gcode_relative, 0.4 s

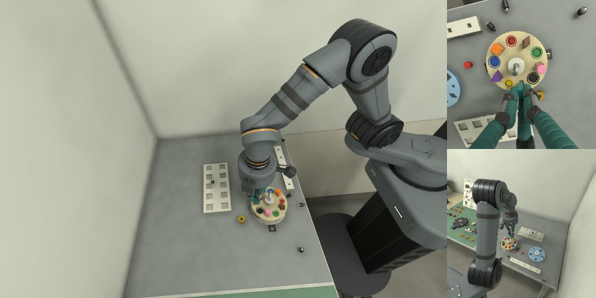R 532 3 86, 0 0 -100, -51 86 0, 10. Base. Camera 597 338 711, 3 -67 -74, -100 5 -9

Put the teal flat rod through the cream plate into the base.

G91 G1 X0.6 Y1.0 Z-2.7 A0.0 B0.0 C2.4 S6.9
